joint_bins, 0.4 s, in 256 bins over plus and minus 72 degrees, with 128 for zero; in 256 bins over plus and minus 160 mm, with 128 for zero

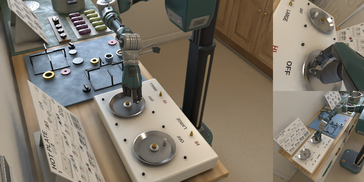R joints 83 -6 -89 81 69 -56 24, 456 309 969, -1 0 -100, 39 92 -1, 4, tips 15 37 124, 24 54 125, 6 58 124, -10 42 60, -21 40 54. Torso joints 708. Base. Camera 837 1126 1767, -32 -69 -65, -90 44 -2

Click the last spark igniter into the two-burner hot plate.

129 128 129 129 128 127 128 0 128 128 127 127 127 127 128 128 128 128 128 127 128 128 127 128 128 128 128
